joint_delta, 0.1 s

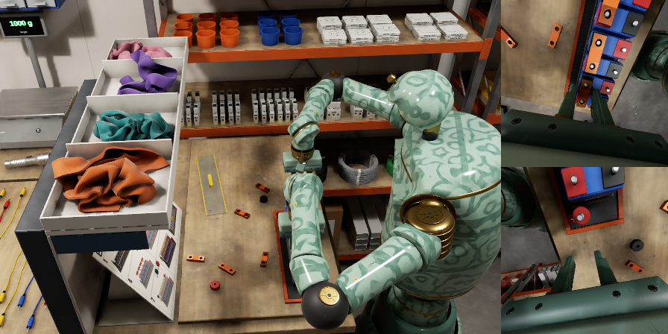R joints 103 30 -91 115 -121 108 122, 420 -85 99, -1 0 -100, 95 32 -1, 34. L joints 93 56 -72 133 140 -126 51, 374 214 130, 0 0 -100, -95 -32 0, 25. Torso joints 275. Base. Camera 265 1085 1077, 21 -76 -61, -97 -25 -2

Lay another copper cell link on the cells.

R501513498508500500494500 L525503500495530490493500 B500500500
